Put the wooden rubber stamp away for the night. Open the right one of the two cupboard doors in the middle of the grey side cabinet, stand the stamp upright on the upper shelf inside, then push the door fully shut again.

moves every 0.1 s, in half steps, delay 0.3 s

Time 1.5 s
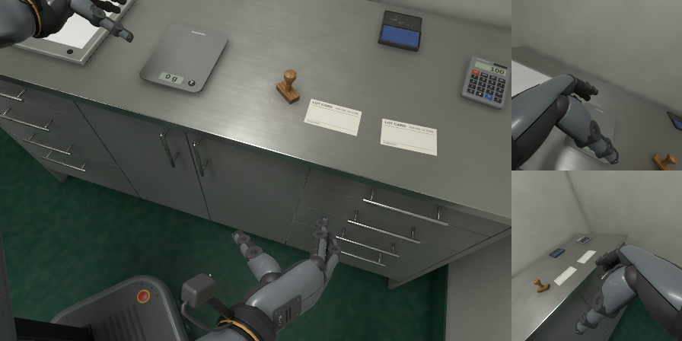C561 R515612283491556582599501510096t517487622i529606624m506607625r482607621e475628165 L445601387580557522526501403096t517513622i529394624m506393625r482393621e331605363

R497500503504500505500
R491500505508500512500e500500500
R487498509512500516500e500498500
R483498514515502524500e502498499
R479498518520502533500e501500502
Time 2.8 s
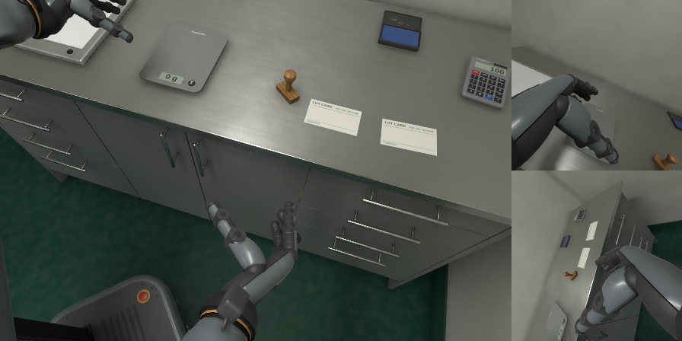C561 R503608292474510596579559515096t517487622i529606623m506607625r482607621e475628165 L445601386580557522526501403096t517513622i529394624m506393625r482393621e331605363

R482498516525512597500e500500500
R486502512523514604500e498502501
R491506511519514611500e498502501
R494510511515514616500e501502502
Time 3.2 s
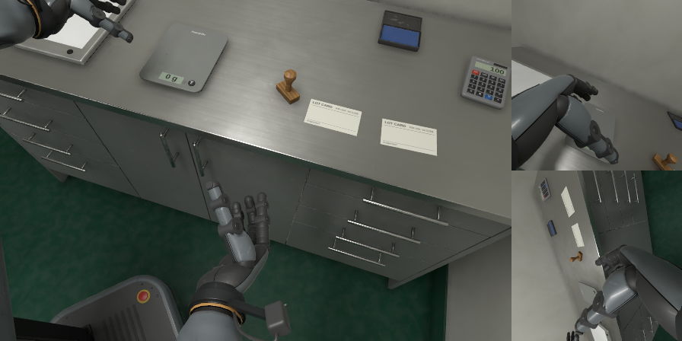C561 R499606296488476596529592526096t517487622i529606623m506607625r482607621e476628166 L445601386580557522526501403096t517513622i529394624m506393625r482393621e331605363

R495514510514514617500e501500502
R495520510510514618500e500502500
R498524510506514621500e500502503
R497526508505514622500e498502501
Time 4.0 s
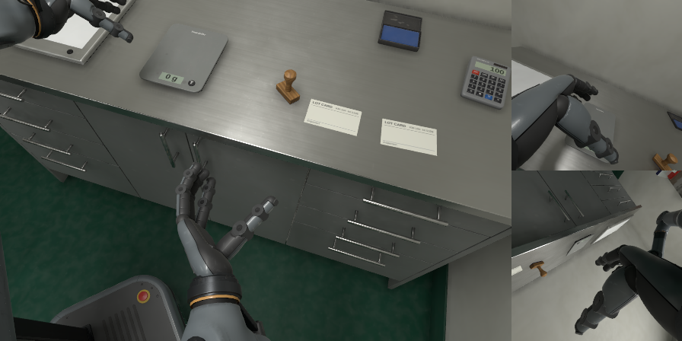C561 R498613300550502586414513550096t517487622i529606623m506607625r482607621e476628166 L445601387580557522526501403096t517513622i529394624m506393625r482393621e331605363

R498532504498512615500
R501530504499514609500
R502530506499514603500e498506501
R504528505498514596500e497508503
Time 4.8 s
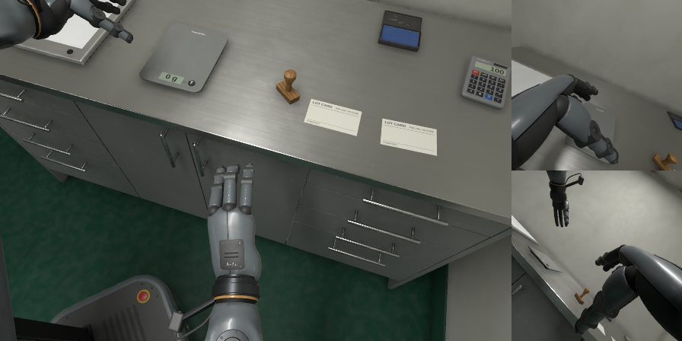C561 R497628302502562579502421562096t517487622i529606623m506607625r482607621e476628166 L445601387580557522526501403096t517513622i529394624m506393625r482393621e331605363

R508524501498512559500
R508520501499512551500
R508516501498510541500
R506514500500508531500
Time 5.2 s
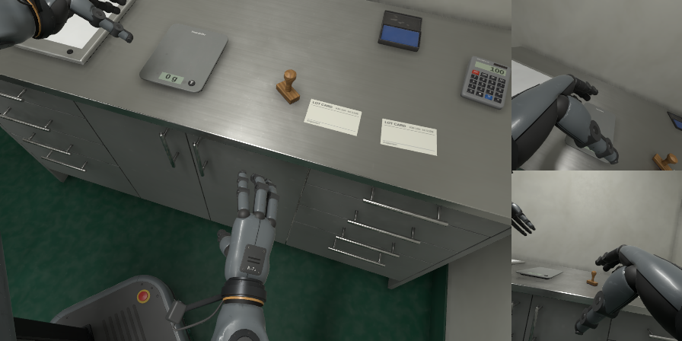C561 R498634303475556579549437560096t517487622i529606623m506607625r482607621e476628166 L445601386580557522526501403096t517513622i529394624m506393625r482393621e331605363

R504510499500506521500
R502506499499502511500
R500502500500500506500
hold
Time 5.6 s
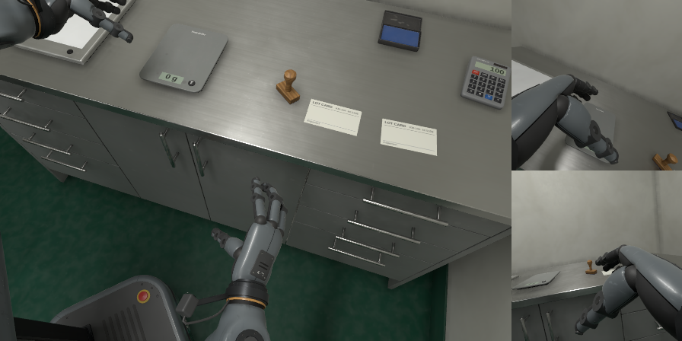C561 R499637303465547581569455556096t517487622i529606623m506607625r482607621e475628166 L445601387580557522526501403096t517513622i529394624m506393625r482393621e331605363

hold
R495506507497504500500t500501501i500499501m500498500r500498500
R489512518494508502500t500507502i499493501m500493500r501493500
R476522534491514505500t500511501i499489501m500488500r501488500e512512524
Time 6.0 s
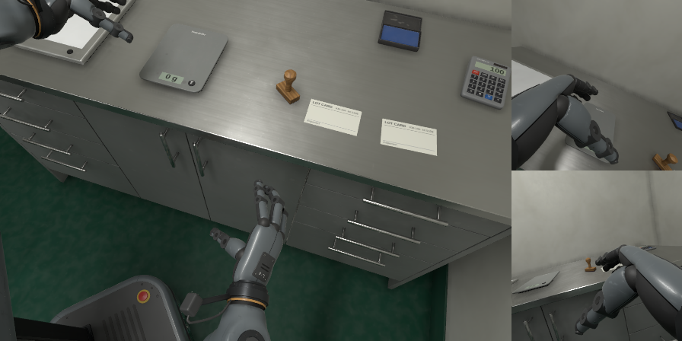C561 R499638303463546581571459556096t517487622i529606623m506607625r482607621e476628166 L445601387580557522526501403096t517513622i529394624m506393625r482393621e331605363

R468532549487520509500t500514501i499486500m500488500r501488500e520518538
R461542560484524512500t500513500i499488500m500488500r501488500e521530555
R457546563482526513500t500511500i499490500m500488500r501489500e517540569
R455546568481528511500t500510500m500496500e511548583
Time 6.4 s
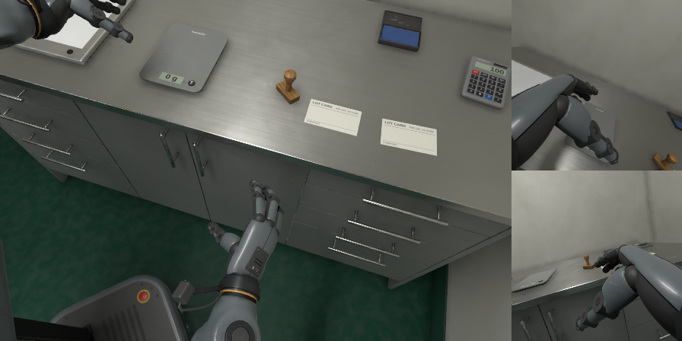C561 R496642308468550581577464552084t517496624i528596625m506598625r483597621e478631171 L445601386580557522526501403096t517513622i529394624m506393625r482393621e331605363

R455546568481528511500t500503500i500498500m500499500r500499500e503552595
R457548566481528511500t500502500i500498500m500499500r500498500e492552602
R457548566481528511500t500515499i499491500m500494500e482550608
R457546566481528511500t499500500i500499500m500498500e473542613
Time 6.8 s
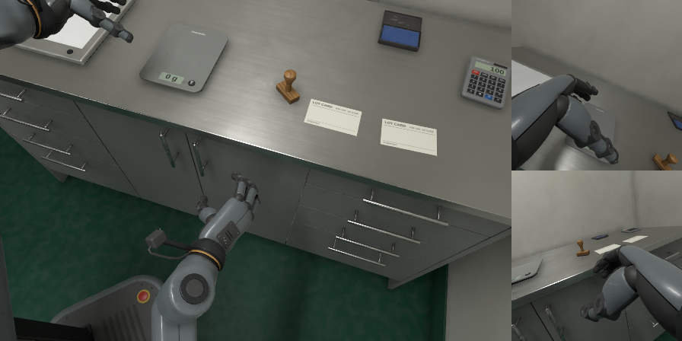C561 R487652322479558579589478540059t517510624i527584625m506587625r484585621e480641188 L445601386579557522526501403096t517513622i529394624m506393625r482393621e331605363

R457546566479528513500t500497500m500499500e466534614
R460542561482526513500e461524605
R465536554485522510500e462516591
R473526539490516506500e471508567
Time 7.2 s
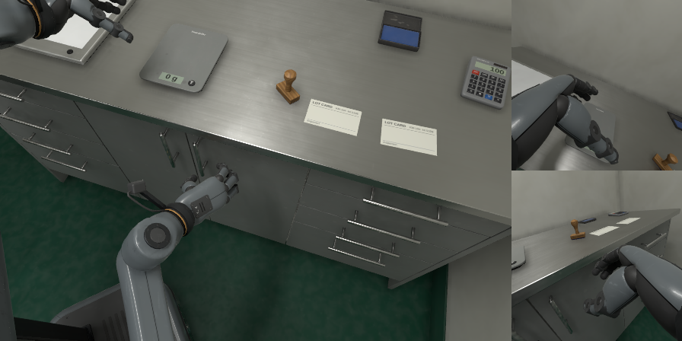C561 R478663337489567573597491522050t517516624i527580625m506584625r484584621e475651212 L445601387579557522526501403096t517513622i529394623m506393625r482393621e331605363

R486516523493510504500t500499500
R494508508
hold
R500500500
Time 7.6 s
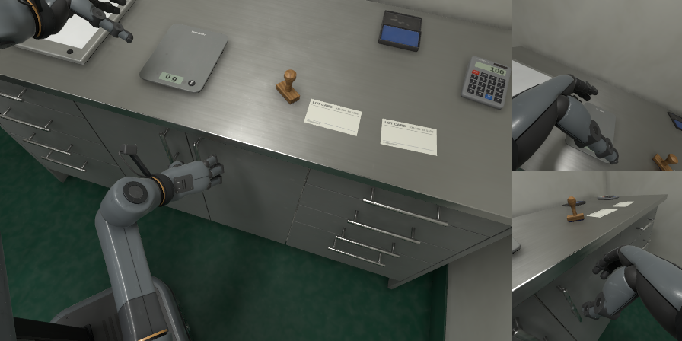C561 R472670347495574567600499508056t517511624i527583625m506584625r484584621e468653227 L445601387579557522526501403096t517513622i529394624m506393625r482393621e331605363

hold
Rt500503500i500497500m500497500r500497500
R499510508t500505500i500495500m500495500r500495500
R497522518m500495500r500495500
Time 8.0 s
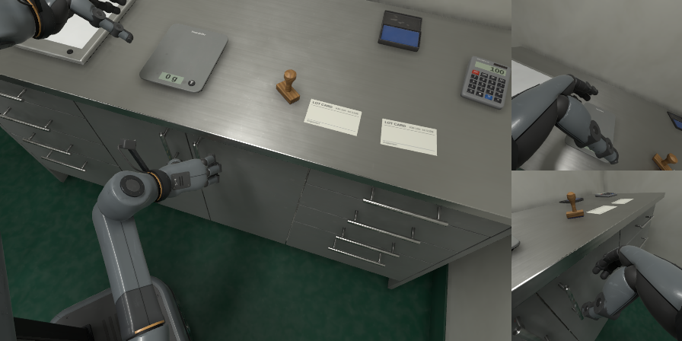C561 R471671348495574567600500507057t517510624i527583625m506584625r484584621e468653228 L445601386580557522526501403096t517513622i529394624m506393625r482393621e331605363

R493536535503500500500t500504500i500495500m500495500r500495500
R494550548t500504500i500495500m500495500r500495500
R493552551503500500500t500504500i500495500m500495500r500495500
R494546545t500504500i500495500m500495500r500495500e486492539
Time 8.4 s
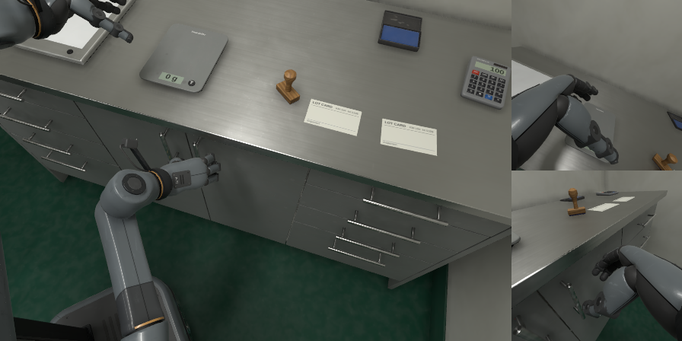C561 R471675352495574567600500507047t517515624i526578625m506579625r485578621e466653231 L445601386579557522526501403096t517513622i529394624m506393625r482393621e331605363

R494538536t500504500i500495500m500495500r500495500e490490535
R498534531t500504500i500495500m500495500r500495500e498486531
R500526524t500504500i500495500m500495500r500495500e509480529
R500520518t500504500i500495500m500495500r500495500e514478525
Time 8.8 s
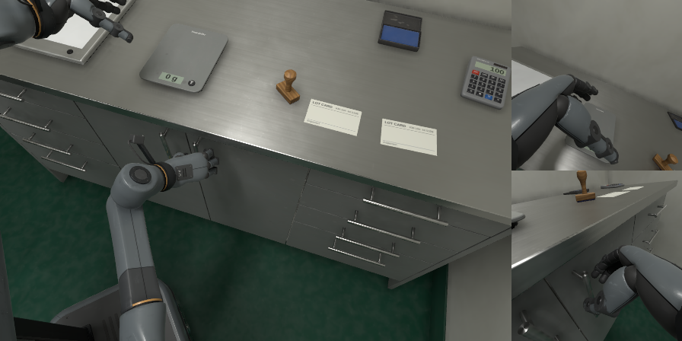C561 R469686362495573568600500507036t517519624i526571625m506572625r485572621e462652240 L445601387579557522526501403096t517513622i529394624m506393625r482393621e331605363

R499512511t500505500i500495500m500495500r500495500e507486515
Rt500505500i500495500m500495500r500495500
Rt500505500i500495500m500495500r500495500
Rt500505500i500495500m500495500r500495500
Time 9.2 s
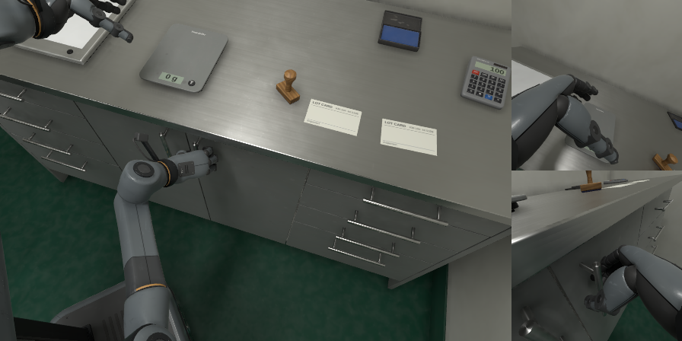C561 R469690366495573568600500507025t517524624i525565625m506566625r486566621e464648245 L445601387579557522526501403096t517513622i529394624m506393625r482393621e331605363

Rt500505500i500495500m500495500r500494500
Rt500505500i499495500m500495500r500494500
Rt500505500i499494500m500495500r501494500
R500500500502500499500t500505500i499494500m500497500r501494500
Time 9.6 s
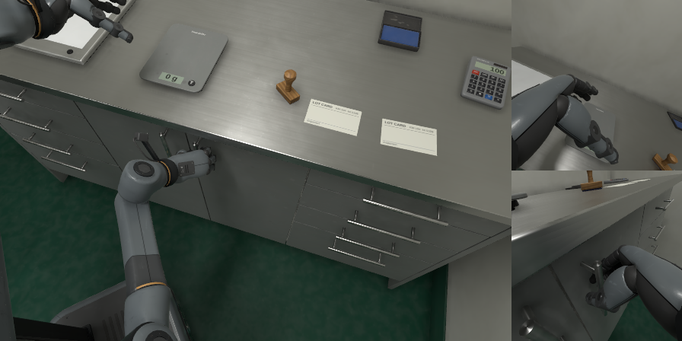C561 R469690366495573568600500507013t517530624i525559625m506560625r486559621e464648245 L445601387580557522526501403096t517513622i529394624m506393625r482393621e331605363

Rt500505500m500500499
Rt500505499
Rt500506500r500499499
Rt500505498i500496498m500498499r500498499
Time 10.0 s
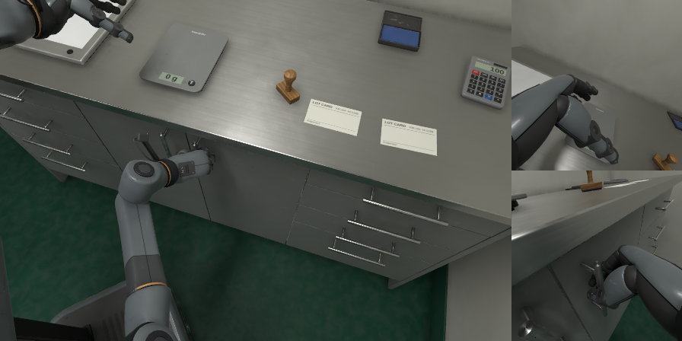C561 R469690366495573568600500507002t517536624i524553625m506557625r487553622e464648245 L445601387580557522526501403096t517513622i529394624m506393625r482393621e331605363

R500498500t501515494i499490496m500495498r500496498
Rt503524488i499485493m500492496
Rt504531484i499482491m500490496r500494497
Rt505533482i498481490m500490496
Rt506534481i498480490r501493497
R500498497m500490495
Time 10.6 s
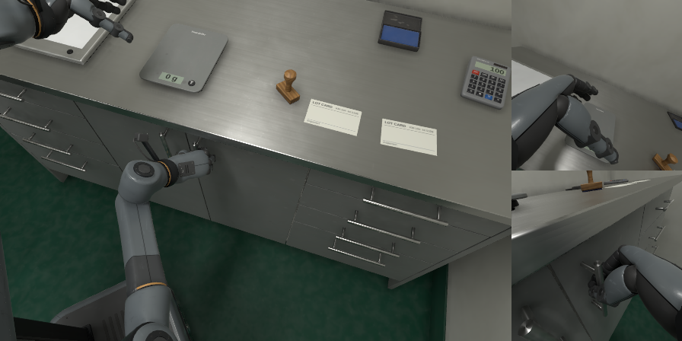C561 R469691367495573568600500507000t516541622i524549624m506556624r487553621e464648245 L445601387580557522526501403096t517513622i529394624m506393625r482393621e330605363

R500500487501496502500
R498500473501492502500t507534481i498480489
R495500449500486503500
R496500425500480503500e546508416
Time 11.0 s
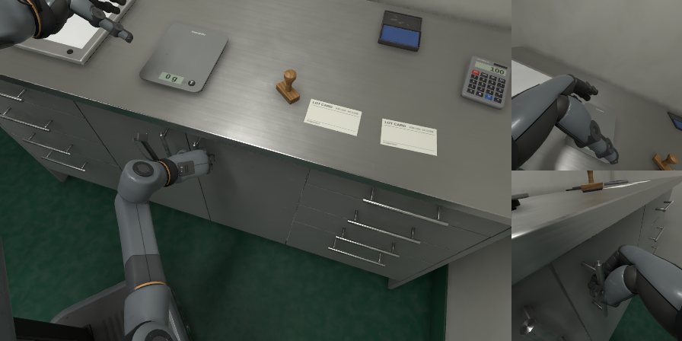C561 R469690366496573568600499508000t515541622i524548624m506556624r487553621e464648244 L445601387580557522526501403096t517513622i529394624m506393625r482393621e330605363

R500500411501476502500e553502402
R506500408501474502500e550494399
R511500414501474504500e546484400
R516500420501474504500e544474404
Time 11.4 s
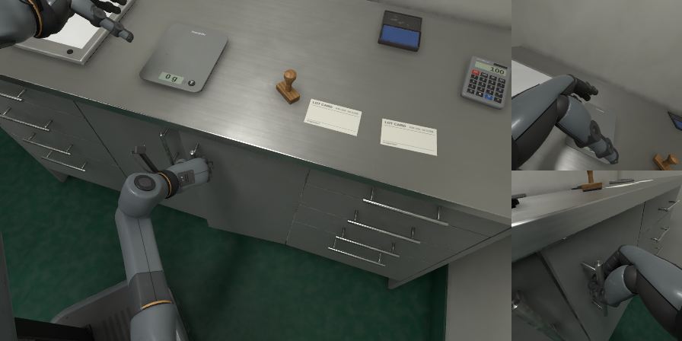C561 R467690355487573567598499520000t515541622i524548624m506555624r487553621e473649229 L445601387580557522526501403096t517513622i529394624m506393625r482393621e330605363

R522502421501474502500e541466407
R527502418501474502500
R535502418500474503500
R540502421500474503500m500491496
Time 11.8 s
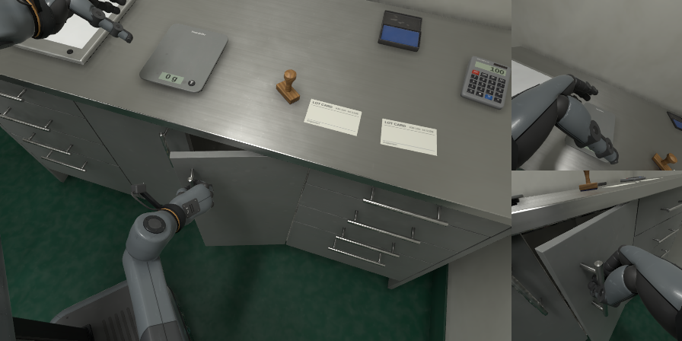C561 R468690337474572564592499538000t515541622i524548624m506555624r487553621e481645209 L445601387580557522526501403096t517513622i529394624m506393625r482393621e331605363

R544502425500474503500e528438428
R548502427500474503500
R555502429500474503500
R559502431500474503500
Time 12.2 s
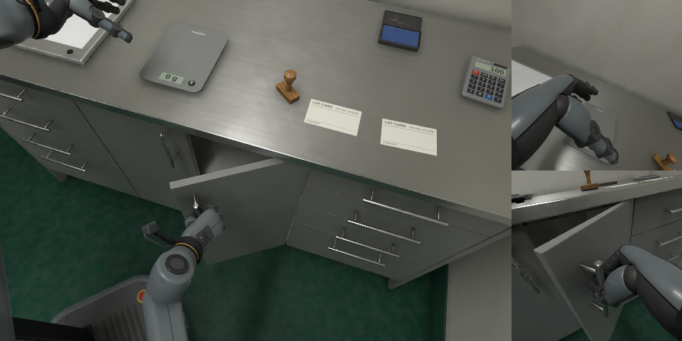C561 R474690320462572558583499555000t515541622i524548624m506555624r487553621e487635191 L445601386580556522526501403096t517513622i529394624m506393625r482393621e331605363

R563502435500474503500
R565502441498474504500
R569502446497474503500
R573502447498474501500t508535480
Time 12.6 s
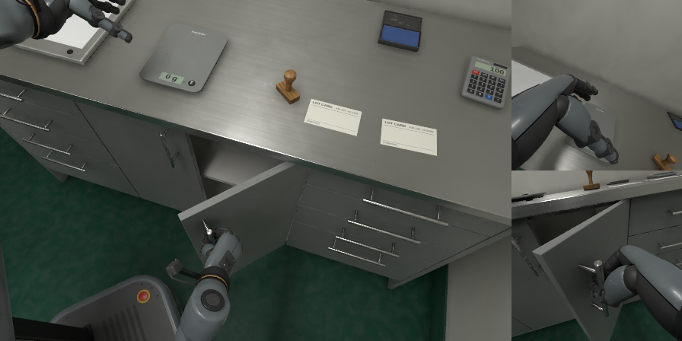C561 R483690305451571550571499571000t515541622i524548624m506554624r487553621e489623180 L445601386580556522526501403096t517513622i529394624m506393625r482393621e331605363

R577502452500474503500
R580502458498474504500e518474518
R581502462497476503500e519484528
R580502468498474501500
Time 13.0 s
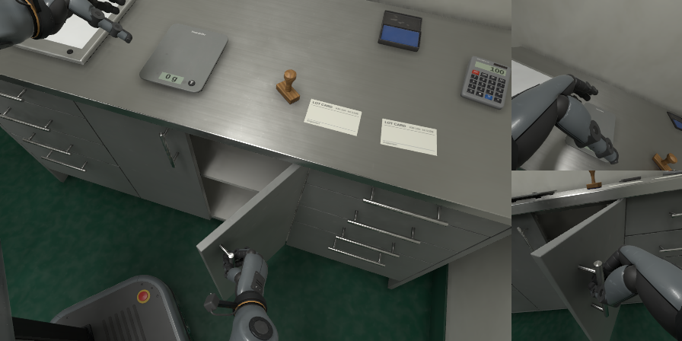C561 R496690292442571540556499583000t515541622i523547623m506554624r487553621e493613179 L445601386580556522526501403096t517513622i529394623m506393625r482393621e331605363

R581502475498474501500
R575502480497476503500m500493496
R559502489497482503500t509536480
R536500496498488504500
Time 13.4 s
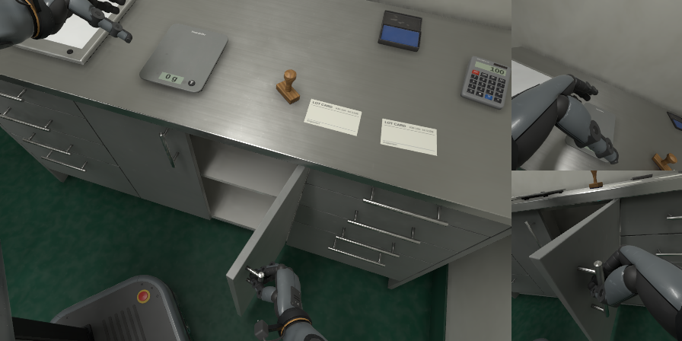C561 R512690283435571528539499592000t515541622i523547623m506554624r487553621e497611185 L445601386580557522526501403096t517513622i529394624m506393625r482393621e331605363

R517500501
R505500503498498501500
L501500502
hold
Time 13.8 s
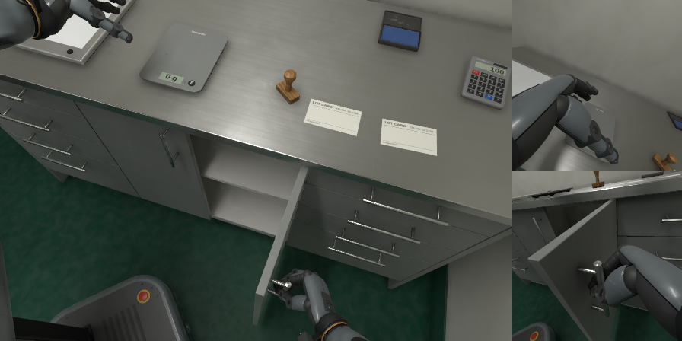C561 R522690279432570521528499596000t515541622i523547623m506554624r487553621e499612193 L445601386579557522526501403096t517513622i529394624m506393625r482393621e330605363

Rt507528486i499486493m500495497r500495498
R501500507t502510497i500495498m500498499r500498499
R502500506t500499500i500501500m500501500r500501500
R502498506t500499500i500501500
R503498503t500500499i500502500m500502500r500503500
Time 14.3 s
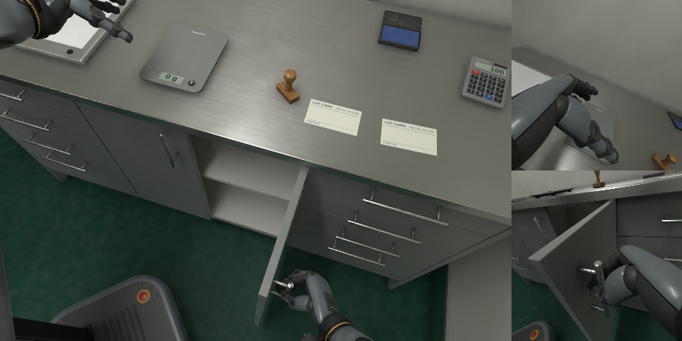C561 R522690279432570520528499596000t515541622i524547624m506554624r487554621e499612193 L445601386580557522526501403096t517513622i529394624m506393625r482393621e331604363

Rt500500499i500502500m500503500r500503500
R503498500t501497499i501508500m500506500r499507500
Rt502489500i502517501m500511500r499511500
R503496500t502482501i502517501m500515501r499510500
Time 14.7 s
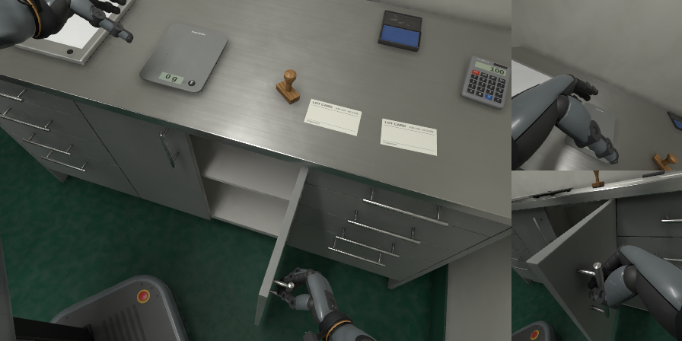C561 R523690279432570520528500596000t514536623i524549624m506556624r487555621e499612193 L445601387579557522526501403096t517513622i529394624m506393625r482393621e331604363

R509488498t501481501i502521501m500516501r499512500 L498500501
R516478494i501515500m500513500r499514500
R525464492500506500500i501510500
R528454492501512502500
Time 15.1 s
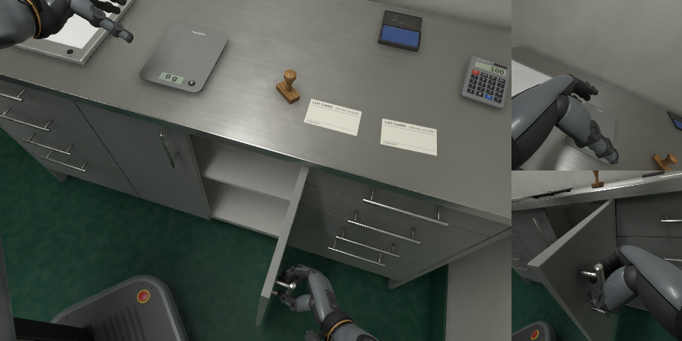C561 R523689280431570520528500596027t516524623i525566624m506569625r486567621e500612194 L445601387580557522526501403096t517513622i529394624m506393625r482393621e330605363

R517456496505522503500m500501500
R506464500507532505500i500501500
R497470503507538505500t501500500 L499500498
R494470502507538505500
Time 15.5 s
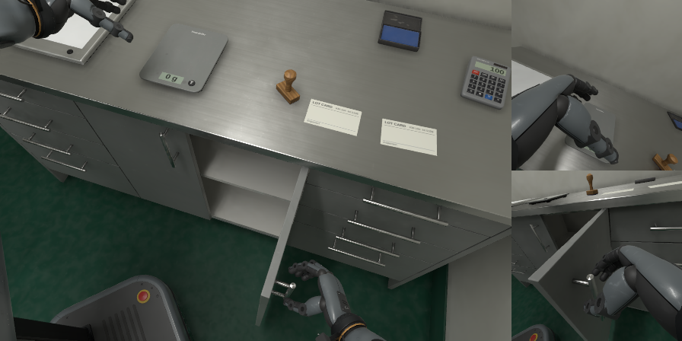C561 R529681278433570525534499594048t516514623i526579625m506579624r485579621e499607189 L445601387580557522526501403096t517513622i529394624m506393625r482393621e330605363

R494470502507538505500 L500500500
R495470504507538505500
R495472504507536505500
R495472504507536505500
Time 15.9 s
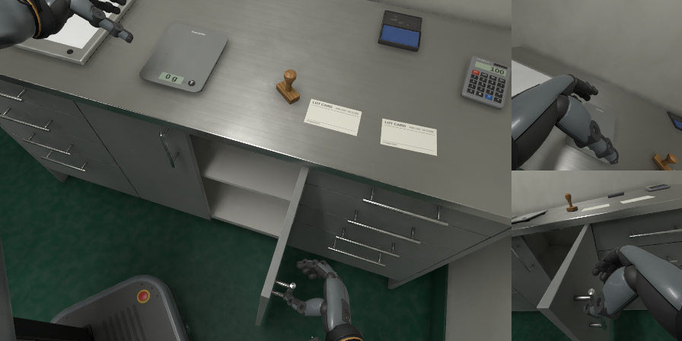C561 R528674280440566546558497581049t517514623i526579625m506579624r485579621e494604176 L445601387580557522526501403096t517513622i529394624m506393625r482393621e330605363

R495472504507538505500
R494472505507538505500
R492472507507536505500
R494470505507536505500
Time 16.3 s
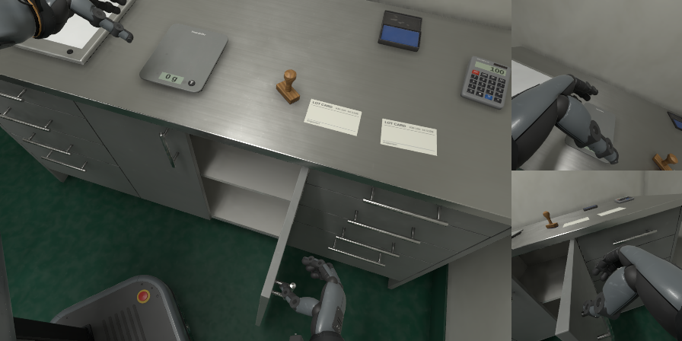C561 R528668281453561564579496562049t517514623i527579625m506579624r485579621e487604167 L445601387580557522526501403096t517513622i529394623m506393625r482393621e330605363

R494472505508538503500
R495472507508538503500
R497470508507538505500
R496468514505536503500
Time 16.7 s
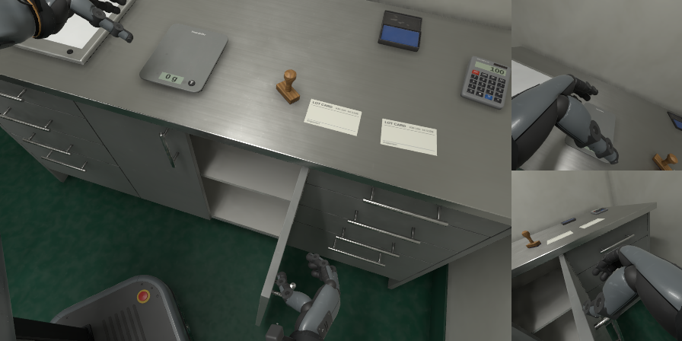C561 R527661283471557577593497538049t517514623i527579625m506579624r485579621e478615160 L445601387580557522526501403096t517513622i529394623m506393625r482393621e330605363

R496462535504536505500
R497454558503532503500
R501454581497516500500e550530573
R506458595492502499500e570506585
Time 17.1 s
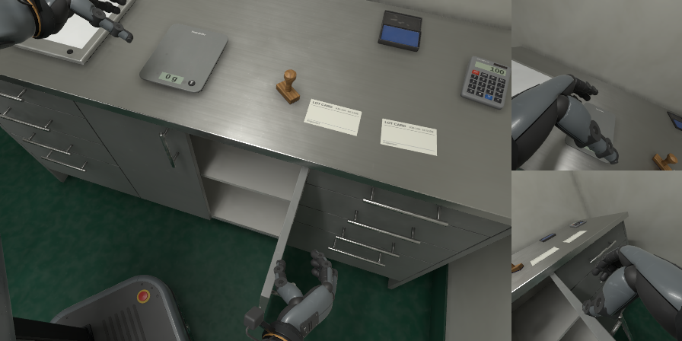C561 R527654286492553585599499510049t517514623i527579625m506579624r485579621e471628162 L445601387580557522526501403096t517513622i529394624m506393625r482393621e331605363

R509460603490496501500e572494593
R508462604490494501500e564490598 L502500499
R506462603490492498500e556484599
R505460601490492498500e549478600
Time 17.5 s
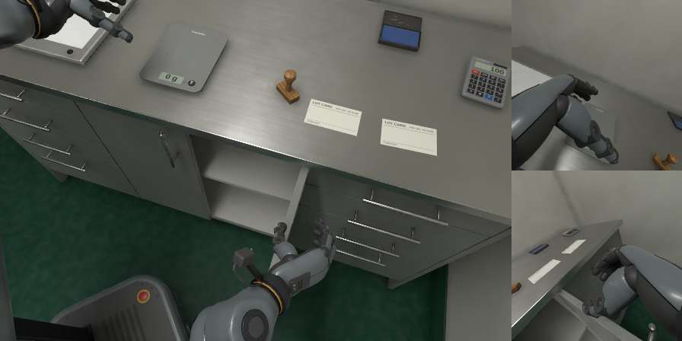C561 R528644304500555584600500500049t517514623i527579625m506579624r485579621e484632180 L445601387579557522526501403096t517513622i529394623m506393625r482393621e331605363

R507460600490494501500e541472602
R508460598492494499500e533466603
R507462600490492498500e525462603
R507462600490494498500e518458603
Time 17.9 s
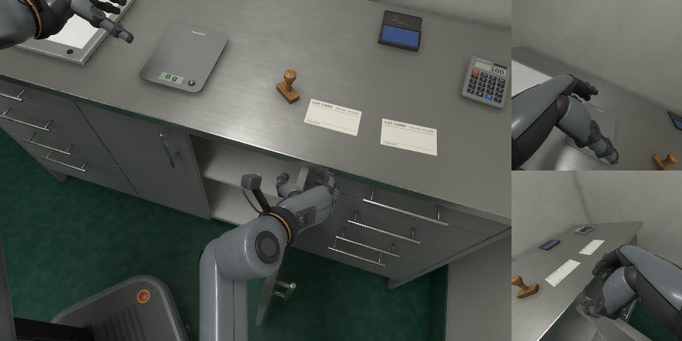C561 R530636326496561579600499506049t517514623i527579625m506579624r485579621e495627202 L445601386579557522526501403096t517513622i529394623m506393625r482393621e331605363

R507460600492494499500e509452606
R509460600492494499500e501446605
R508464596492494499500
R506468584492494499500
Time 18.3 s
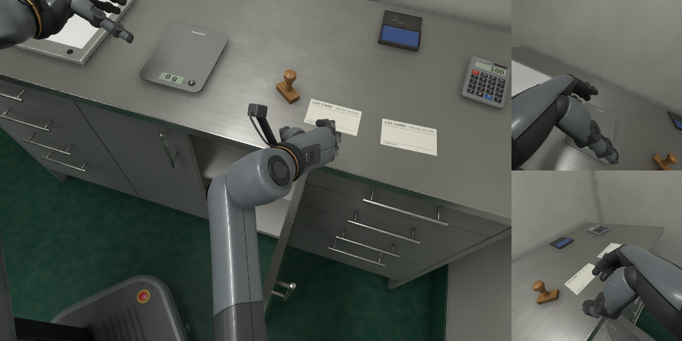C561 R531629348492567574599499511049t517514623i527579625m506579624r485579621e499618225 L445601386579557522526501403096t517513622i529394624m506393625r482393621e331605363

R505474561
R506484537497498500500
R505494515
hold
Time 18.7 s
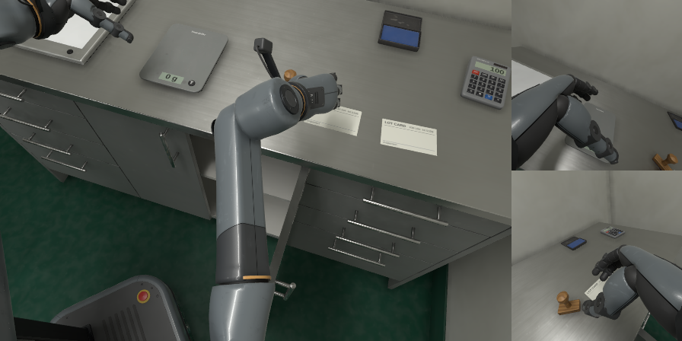C561 R532621368488572569599500516049t517514623i527579625m506579624r485579621e496607244 L445601387579557522526501403096t517513622i529394624m506393625r482393621e331605363

hold
R502500499
hold
hold
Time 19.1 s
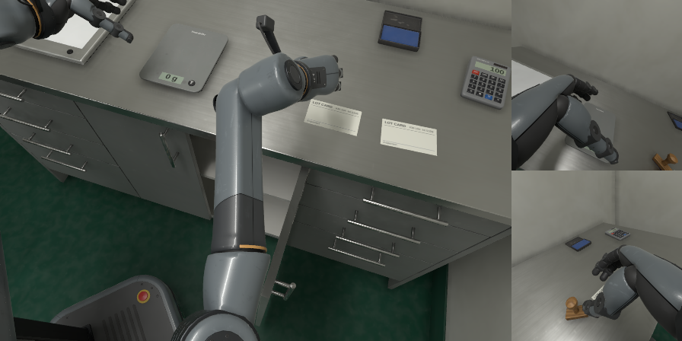C561 R533620371488572568599501517049t517514623i527579625m506579624r485579621e495606247 L445601386579557522526501403096t517513622i529394624m506393625r482393621e331605363

R498510507t500501500i500499500m500499500r500499500
R493522516
R488540532
R486554541
R484554546
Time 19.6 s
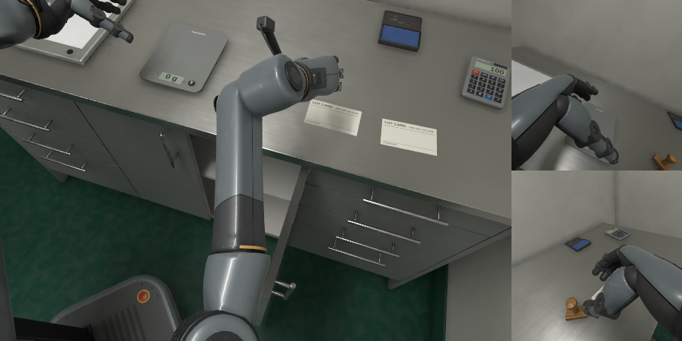C561 R532622372488572568599501517048t517514623i526579625m506579624r485579621e494607248 L445601386580557522526501403096t517513622i529394624m506393625r482393621e331605363

R487548540
R490540535
R494534529
R495526525
